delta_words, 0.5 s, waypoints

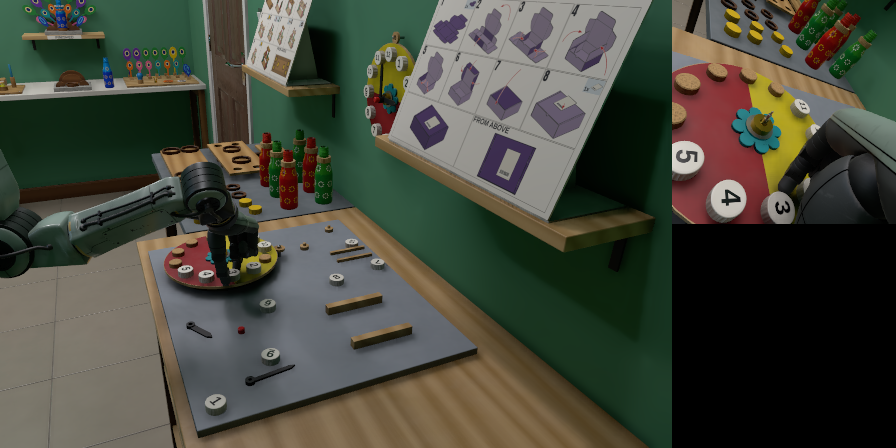R -207 552 967, 0 100 0, 23 0 97, 20, tips 20 29 148, 20 84 150, 9 52 83, -14 49 73. Base. Camera 610, 1 42 91, 100 -2 0

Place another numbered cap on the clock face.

R right 1 up 23 open 1t500498500i500501500m500500506r500500505
